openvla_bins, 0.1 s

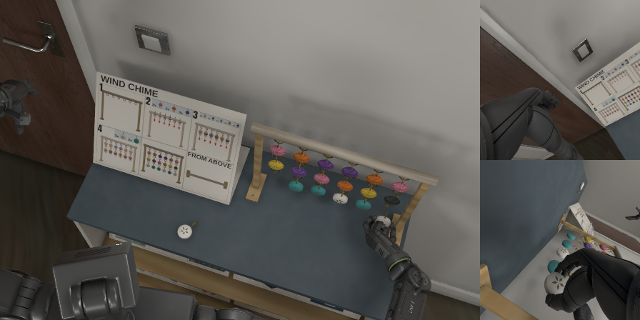R 374 166 1690, 30 -68 67, -95 -28 14, 33, tips 13 16 104, 20 61 105, 5 62 105, -8 34 48, -18 34 44. L -468 -109 1413, 0 45 89, -15 88 -44, 81, tips 13 10 103, 18 -89 104, 3 -90 105, -11 -90 102, -24 -88 86. Base. Camera 2455, 0 -44 -90

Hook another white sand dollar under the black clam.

128 128 128 128 128 128 58 128 128 128 128 128 128 128 128 128 128 128 128 128 128 128 128 128 128 128 128 128 255 128 128 128 128 128 128 128 128 128 128 128 128 128 128 128 128 128 128
